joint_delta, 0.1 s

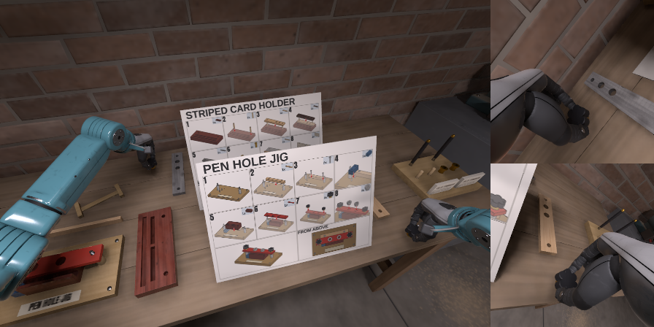R joints -11 56 4 120 29 -69 46, 402 -430 932, 0 0 -100, 94 -35 0, 15, tips 16 25 124, 16 67 125, 7 45 64. L joints 50 29 -31 68 31 -64 16, 638 310 942, 1 0 -100, -100 -2 -1, 15, tips 15 -26 124, 16 -67 125, 6 -45 63. Torso joints 382. Base. Head 0 45. Camera 126 0 1442, 71 0 -70, 0 -100 0

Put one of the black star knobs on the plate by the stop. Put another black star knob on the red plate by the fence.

R314532653564584574416485t501514496i502485496m500500500 L463525513664439371643485t501483496i502516495m500500500 B500500500
